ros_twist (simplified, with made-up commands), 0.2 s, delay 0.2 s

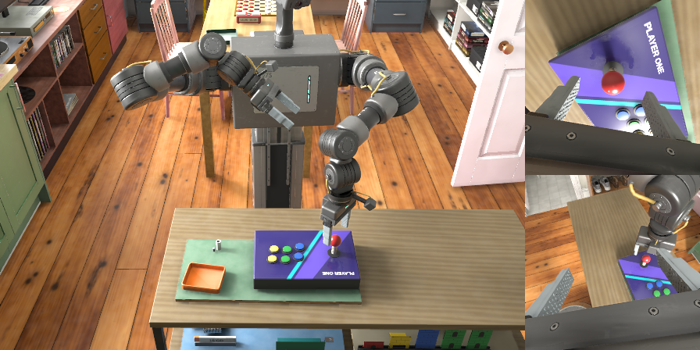R 413 -12 418, 30 75 -58, 95 -26 15, 110. L 602 102 146, 0 0 -100, 74 -67 -1, 83. Base. Camera 1668 -172 1149, -80 5 -60, 6 100 0

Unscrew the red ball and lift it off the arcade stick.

right_twist: {linear: {x: 0.000, y: 0.000, z: 0.000}, angular: {x: 0.00, y: 0.00, z: 0.00}}
right_gripper: {position: 0.110}
left_twist: {linear: {x: 0.002, y: 0.000, z: -0.064}, angular: {x: 0.00, y: 0.01, z: -0.19}}
left_gripper: {position: 0.047}
cmd_vel: {linear: {x: 0.000, y: 0.000}, angular: {z: 0.00}}
